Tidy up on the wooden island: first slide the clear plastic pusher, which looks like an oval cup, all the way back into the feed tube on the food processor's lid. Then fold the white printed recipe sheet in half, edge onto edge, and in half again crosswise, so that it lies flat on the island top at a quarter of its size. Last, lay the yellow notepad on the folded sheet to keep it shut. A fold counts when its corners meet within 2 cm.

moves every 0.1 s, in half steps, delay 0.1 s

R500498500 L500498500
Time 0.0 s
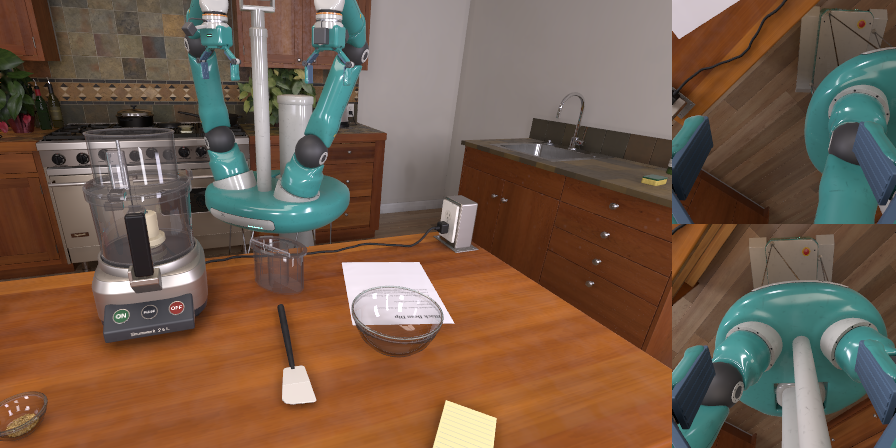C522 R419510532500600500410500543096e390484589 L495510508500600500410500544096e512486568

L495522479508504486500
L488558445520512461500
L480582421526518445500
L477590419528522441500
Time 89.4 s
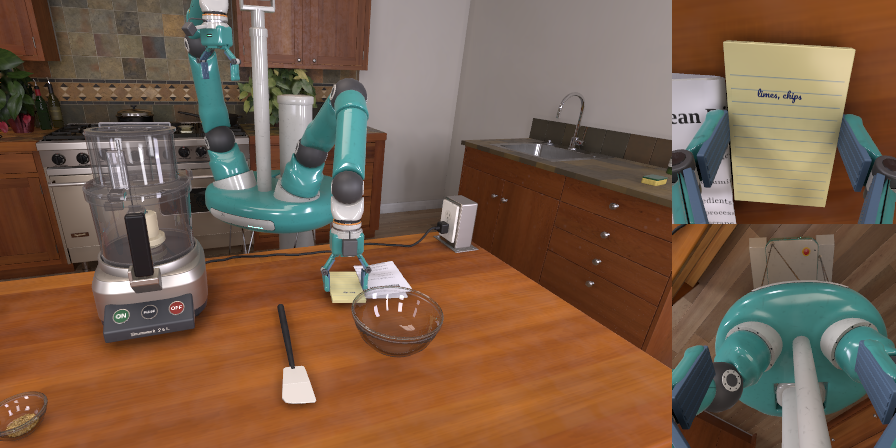C522 R419510532500600500410500544096e390484589 L510619443502600491401500484075e509517506

hold
hold
hold
hold
L497498500500500500510
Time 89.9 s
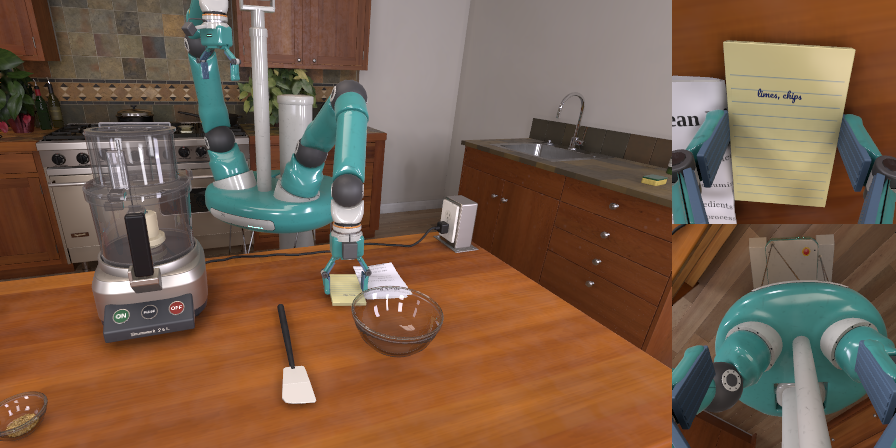C522 R419510532500600500410500544096e390484589 L510619443502600491401500484075e509517506

L494494500500500500509
L496476502
L499456501
L500444500
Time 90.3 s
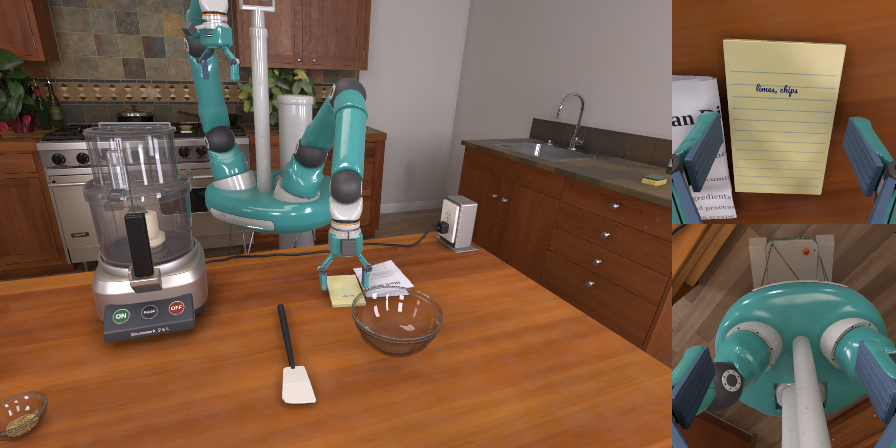C522 R419510532500600500410500544096e390484589 L509616443502600491401501484084e508516506

L503436500500500500495
L509434503
L519434504501500501481
L540446507
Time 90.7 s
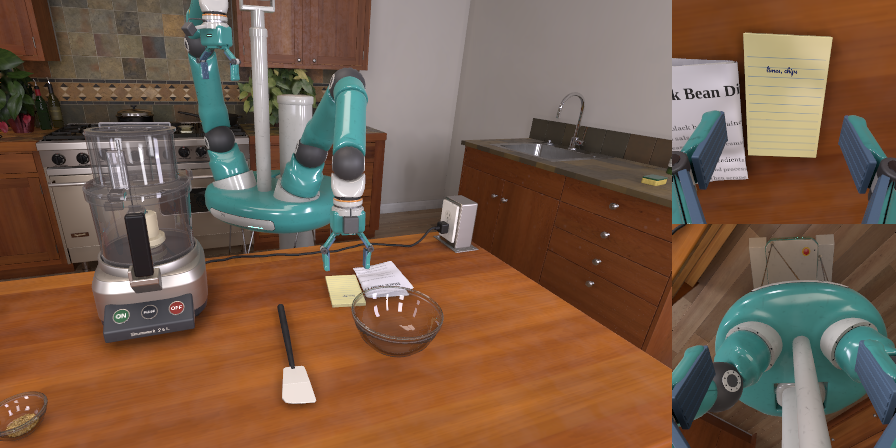C522 R419510532500600500410500544096e390484589 L511601443502600491401500484074e508509512

L561460513500500500466
L573470516
L570472513
L543482510
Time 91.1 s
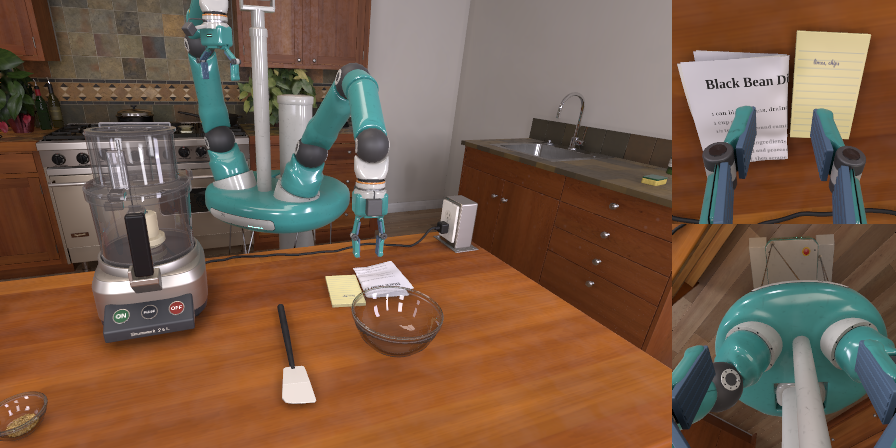C522 R419510532500600500410500544096e390484589 L525594446501600491401500484040e513507517

hold
L501498501
hold
L504502501500500500496
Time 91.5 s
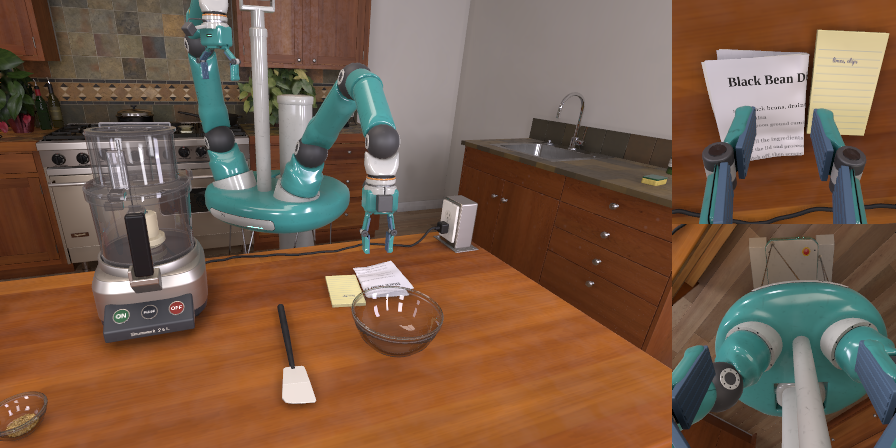C522 R419510532500600500410500544096e390484589 L527593447502600491401500484040e513507517

L524520506502500504500
L544540511506500508492
L556550514506498511500
L556548514505498510494
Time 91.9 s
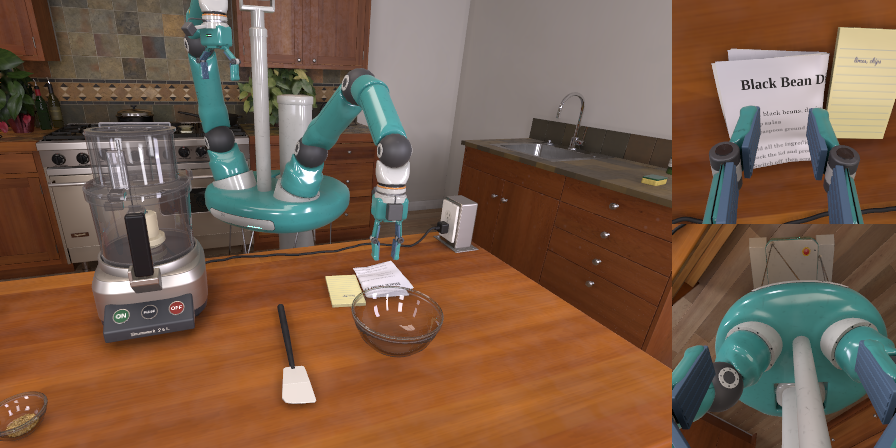C522 R419510532500600500410500544096e390484589 L534599448497600494401496484032e516511515

L553546514505498510500
L549546512506498508500
L537544510503500506500
L523538505502500504500
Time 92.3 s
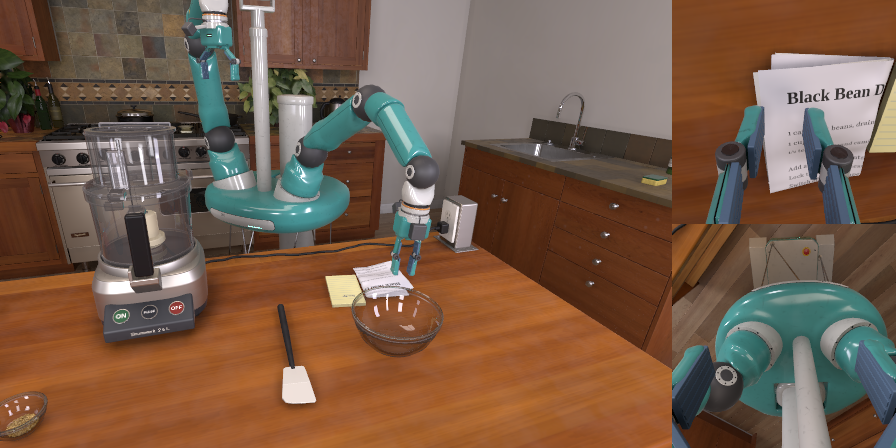C522 R419510532500600500410500544096e390484589 L545610451490600498402490482028e523520512

L510530504
L501526501
L499520501
L497514500
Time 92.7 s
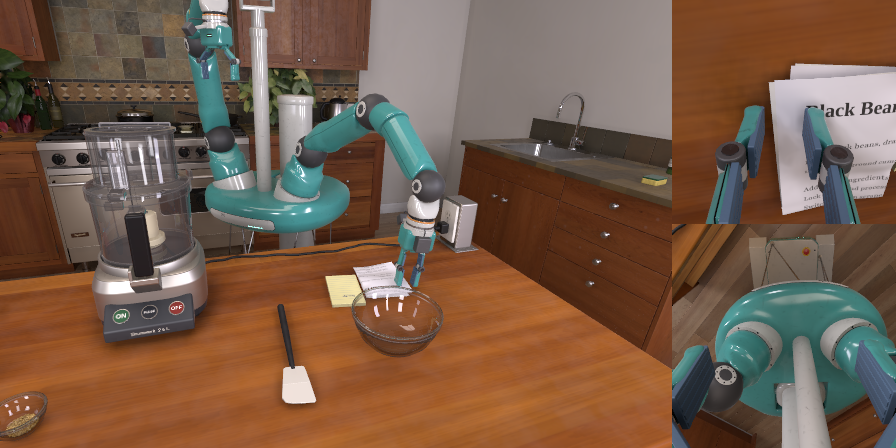C522 R419510532500600500410500544096e390484589 L547618451489599498402489482028e526526510

L494504500
L489500498
L487500493
L488500492
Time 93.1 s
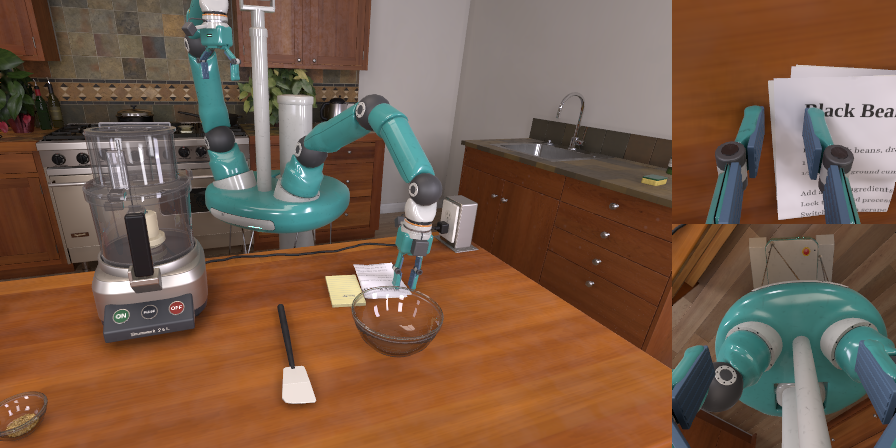C522 R419510532500600500410500544096e390484589 L545618451489599498402489482028e525526509

L488500492
L488500492
L488500492
L488500492500500500497
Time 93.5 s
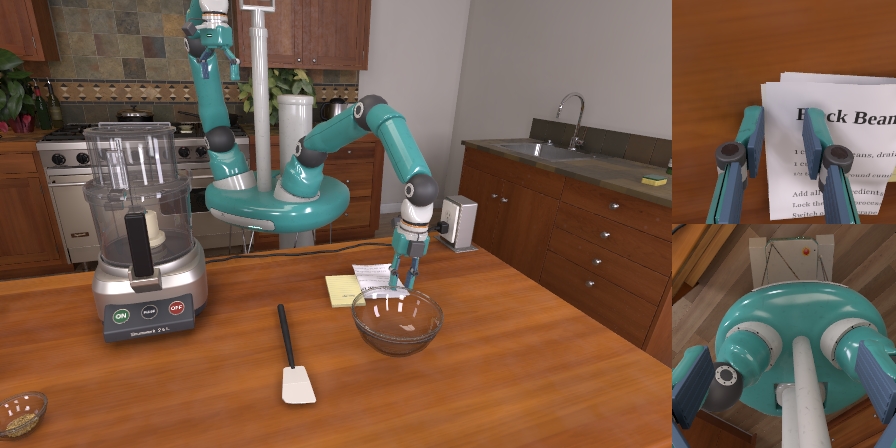C522 R419510532500600500410500544096e390484589 L543618449489599498402489482028e524526508

L493500493500500500508
L497500497
hold
hold
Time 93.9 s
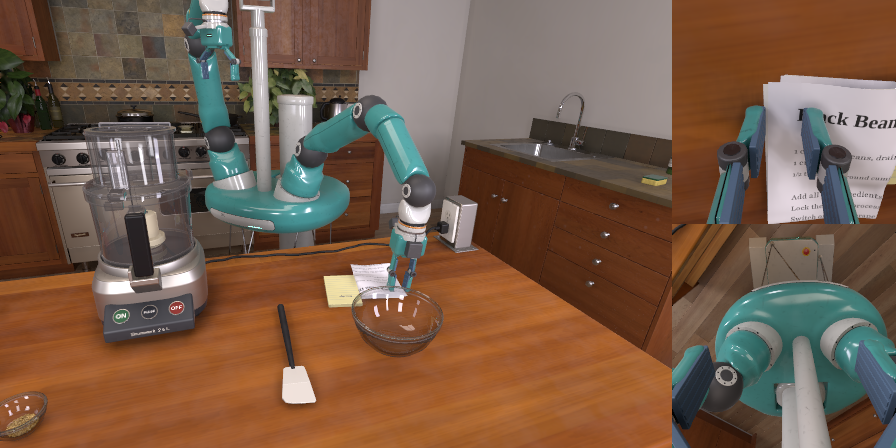C522 R419510532500600500410500544096e390484589 L542618448490599498402490482026e524526508

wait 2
L500500500500500503500
L500500500499500504509
L497500500
L493500499500500500516
L489500498
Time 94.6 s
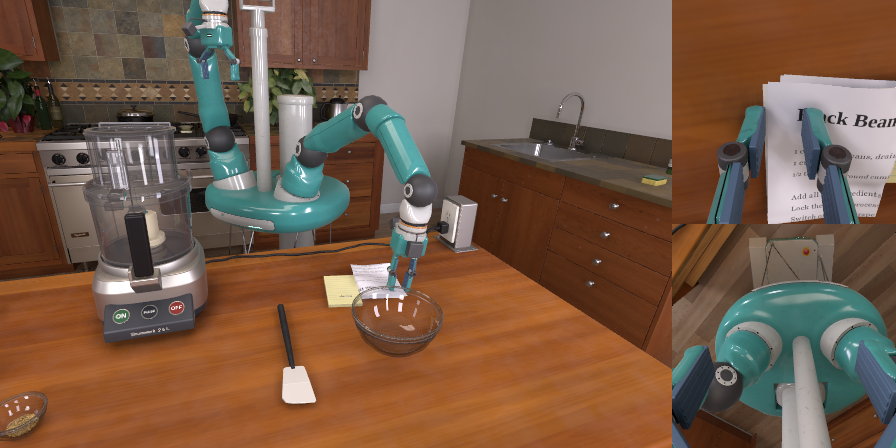C522 R419510532500600500410500544096e390484589 L541618448488599498402488482028e524526508

L490502499500500500519
L493500499
L494500500499500501508
L492500500
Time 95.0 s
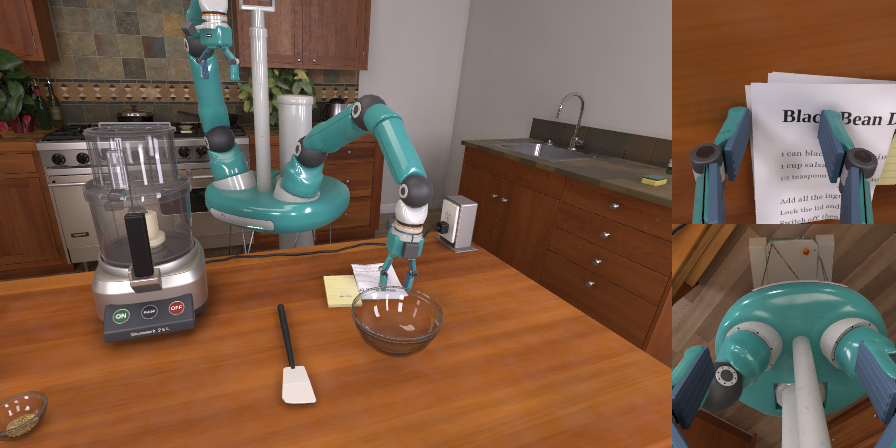C522 R419510532500600500410500544096e390484589 L539618448489599498402488482052e523526508

L492502500501500501511
L490502499
L493502499500500500511
L490502499
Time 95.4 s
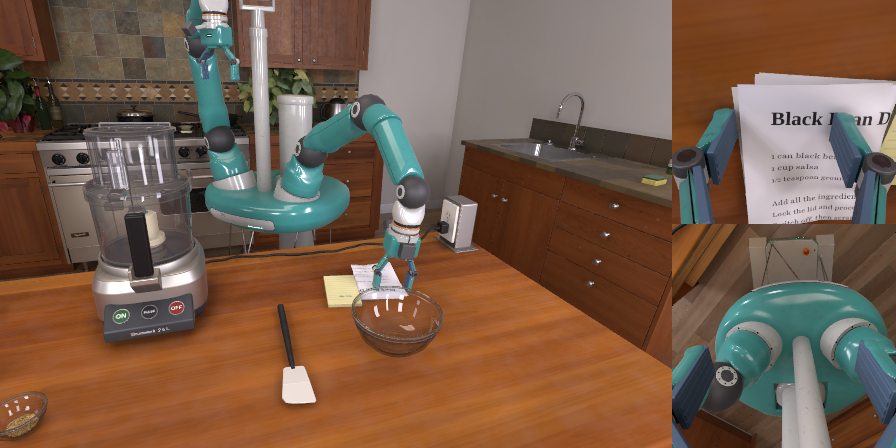C522 R419510532500600500410500544096e390484589 L537619448488599498402488482069e522526507

L491502497
hold
L497500500
L497502500501500496500
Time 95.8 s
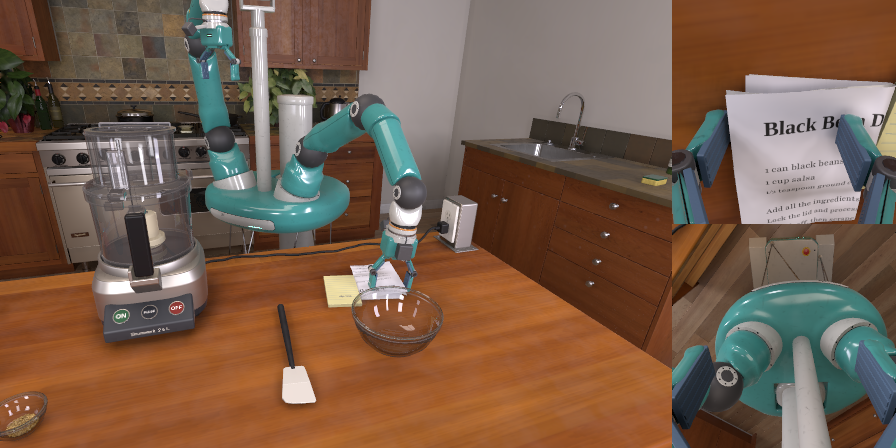C522 R419510532500600500410500544096e390484589 L536619447488599498402488482075e522525507

L497504500501500490500
L497504500501502490500
L497504500503500491500
L500504500501500493500
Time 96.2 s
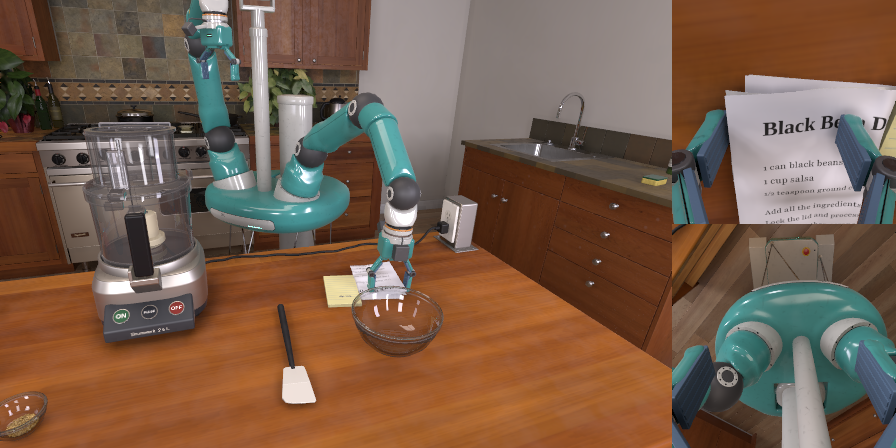C522 R419510532500600500410500544096e390484589 L536620447495600499402495482075e520525507

L500504500501500496500
hold
L500502500500500500500
hold
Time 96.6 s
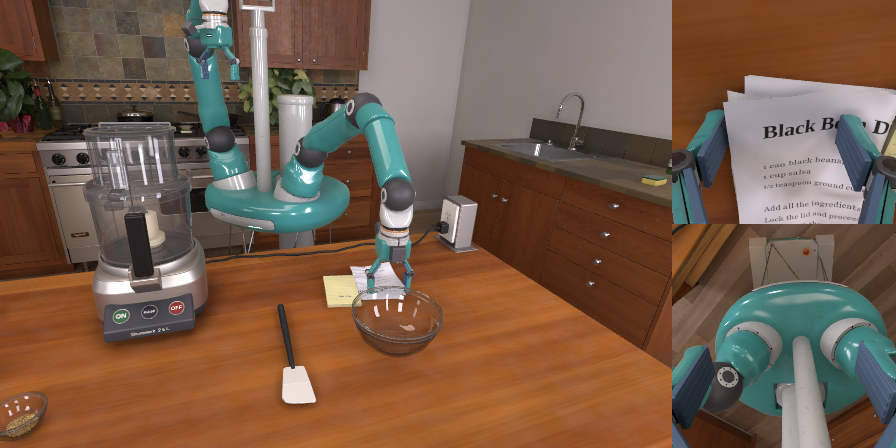C522 R419510532500600500410500544096e390484589 L535621447498600500402498482075e519525506

hold
L499500501500500500496
L497500500501500499493
L497500500
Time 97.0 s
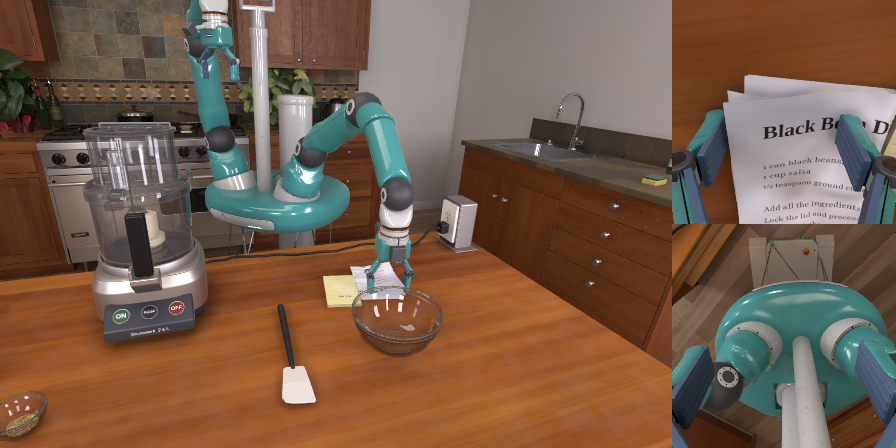C522 R419510532500600500410500544096e390484589 L535621447499600500402499482075e519524506

L497498500500500497500
L500502503501500496500
L500502500501500493497
L499502501
